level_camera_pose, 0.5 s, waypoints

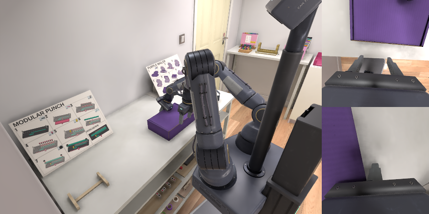R -47 745 1085, -40 91 8, -63 -34 70, 0. L 106 635 858, -10 99 10, 69 -1 73, 70. Base. Camera 1594, -3 54 84, 100 6 0
R488686521460591508437466570000 L526659465490599510569499573070 B500500500

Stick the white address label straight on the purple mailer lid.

R493666521462593504436471571000 L526658464490599509569500573065
